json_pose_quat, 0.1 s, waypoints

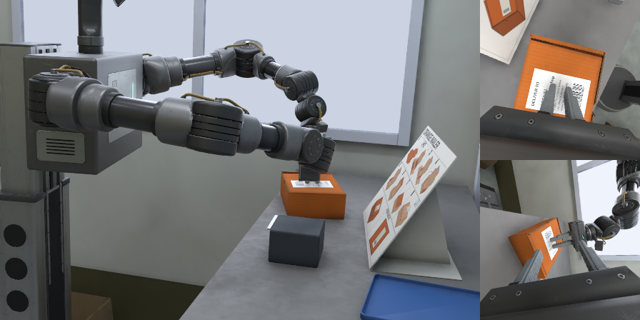R 601 59 168, -15 94 -31, -5 30 95, 70. L 625 208 87, 10 -42 -90, -99 -16 -3, 18. Base. Camera 628 -1455 500, -13 97 -22, 99 14 4
{"right": {"position": [0.601, 0.059, 0.168], "rotation": [0.046, 0.063, -0.806, -0.587], "gripper": 0.070}, "left": {"position": [0.625, 0.208, 0.087], "rotation": [0.129, 0.740, -0.636, 0.177], "gripper": 0.018}, "base": [0.000, 0.000, 0.000]}

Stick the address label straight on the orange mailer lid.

{"right": {"position": [0.602, 0.060, 0.168], "rotation": [0.046, 0.061, -0.804, -0.590]}, "left": {"position": [0.608, 0.205, 0.097], "rotation": [0.129, 0.742, -0.635, 0.171]}, "base": [-0.001, 0.000, 0.000]}
